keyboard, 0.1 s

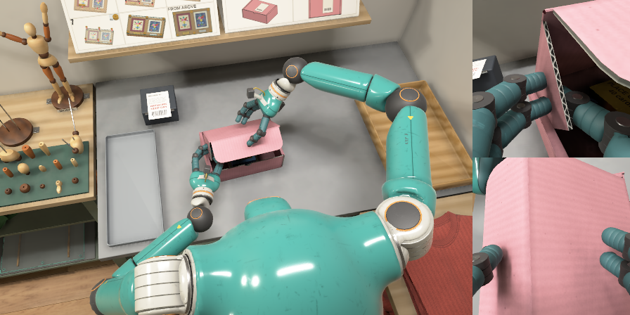R 36 988 696, -56 77 -31, -24 20 95, 84, tips 0 -51 146, 12 50 146, -12 50 147. L -79 1047 657, 6 9 99, 98 20 -8, 0, tips 0 8 146, 12 -10 147, -12 -6 146. Base. Camera 1944, 0 85 52, 100 -1 0

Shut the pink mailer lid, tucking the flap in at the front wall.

R> d2 f5 s1 i3 j1 x20 index 0 -4 0 middle 0 -4 0 L> thumb 0 9 5 index 0 -7 2 middle 0 -4 2
